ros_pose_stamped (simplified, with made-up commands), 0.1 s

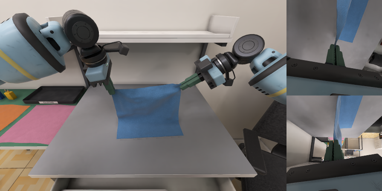R 630 -154 306, 9 75 -65, -97 -7 -22, 2. L 603 114 304, 21 -15 -97, -98 -8 -20, 2. Base. Head 0 36. Camera 244 0 540, 81 0 -59, 0 -100 0
right_pose: {position: {x: 0.6300, y: -0.1538, z: 0.3058}, orientation: {x: -0.697, y: 0.584, z: 0.227, w: 0.350}}
right_gripper: {position: 0.0019}
left_pose: {position: {x: 0.6025, y: 0.1144, z: 0.3035}, orientation: {x: -0.724, y: 0.677, z: -0.130, w: 0.015}}
left_gripper: {position: 0.0019}
base: {forward: 0.0000, left: 0.0000, turn_left: 0.000}
head: {pan: -0.001, tilt: 0.627}

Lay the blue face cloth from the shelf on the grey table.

right_pose: {position: {x: 0.6430, y: -0.1539, z: 0.2878}, orientation: {x: -0.701, y: 0.578, z: 0.222, w: 0.354}}
right_gripper: {position: 0.0000}
left_pose: {position: {x: 0.6113, y: 0.1143, z: 0.2865}, orientation: {x: -0.729, y: 0.670, z: -0.137, w: 0.022}}
left_gripper: {position: 0.0000}
base: {forward: -0.0001, left: 0.0000, turn_left: 0.000}
head: {pan: -0.002, tilt: 0.630}
